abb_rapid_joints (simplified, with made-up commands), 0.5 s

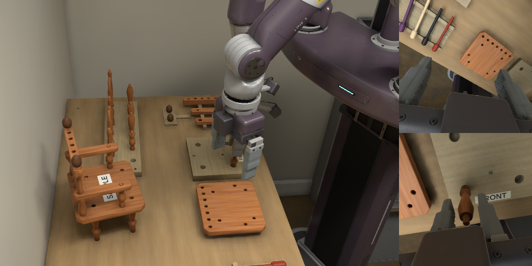R joints -17 46 38 111 6 -16 36, 295 -124 90, 2 -2 -100, -41 -91 1, 36. L joints -11 35 10 91 0 43 11, 495 106 308, 0 0 -100, 0 -100 0, 94. Torso joints 867. Base. Camera 970 667 925, -45 -65 -61, -84 53 6
T_ROB_R: MoveAbsJ [-16.9,45.6,37.9,111.3,5.6,-15.7,35.7], v10, fine, tool0;
T_ROB_R: g_MoveTo 35.7;
T_ROB_L: MoveAbsJ [-10.8,35.3,10.4,91.0,0.0,43.3,10.8], v10, fine, tool0;
T_ROB_L: g_MoveTo 94.0;
Set_torso [866.7];
Set_base [0.0,0.0,0.0];

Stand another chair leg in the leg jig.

T_ROB_R: MoveAbsJ [-16.2,38.2,36.4,116.9,3.3,-11.8,37.2], v80, fine, tool0;
T_ROB_L: MoveAbsJ [-10.8,35.2,10.4,91.1,0.0,43.3,10.8], v10, fine, tool0;
